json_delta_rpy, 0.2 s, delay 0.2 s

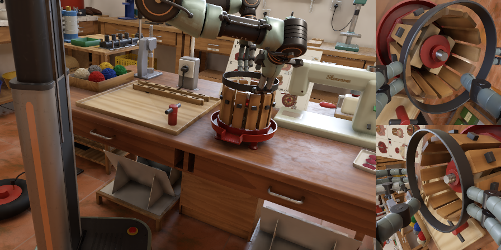R 543 -13 248, 0 80 -59, 0 -59 -80, 56, tips 0 -31 144, 12 42 147, -12 43 147. L 543 129 245, -1 -52 -85, 1 -85 52, 68, tips 0 36 145, 12 -50 146, -12 -50 146. Base. Camera 254 -904 470, 8 91 -41, 100 -6 8

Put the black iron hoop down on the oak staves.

{"right": {"position": {"x": 0.1, "y": 0.4, "z": -7.3}, "rotation": {"roll": 0.2, "pitch": 0.3, "yaw": 0.0}, "grip": 0.32}, "left": {"position": {"x": -0.6, "y": -0.7, "z": -8.0}, "grip": 0.42}}
